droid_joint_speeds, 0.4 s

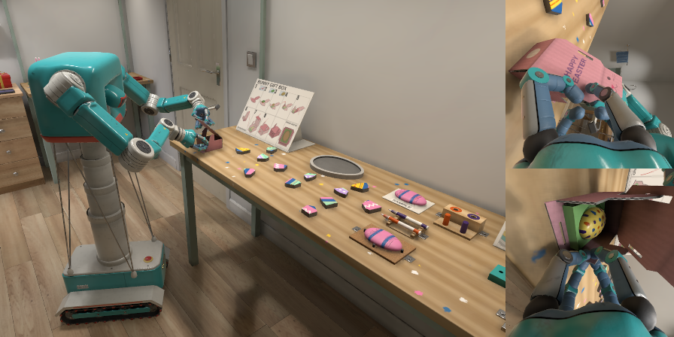R joints 44 24 -68 106 -6 -64 111, 493 -1 37, 79 35 -51, 62 -47 63, 0, tips 0 -7 122, 8 0 123, 0 7 123, -8 0 123. L joints 30 30 -24 94 -86 56 -22, 497 79 112, 20 -93 -32, 60 -15 79, 6, tips 0 0 123, 19 0 91, 0 -20 91, -19 0 90. Torso joints 434. Base. Camera 514 -1501 615, 12 90 -42, 99 -13 1

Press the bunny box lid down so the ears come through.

[0.00, 0.00, 0.00, 0.00, -0.01, -0.01, -0.01, 1.00, 0.000, 0.000, 0.000, 0.000, 0.000, 0.000, 0.000, 0.000, 0.000, 0.000, 0.000, 0.000, -0.02, 0.06, -0.10, 0.21, -0.25, -0.08, 0.27, 0.95, 0.000, 0.000, 0.000, 0.000, 0.000, 0.000, 0.000, 0.000, 0.000, 0.000, 0.000, 0.000, 0.000, 0.000, 0.000, 0.000]
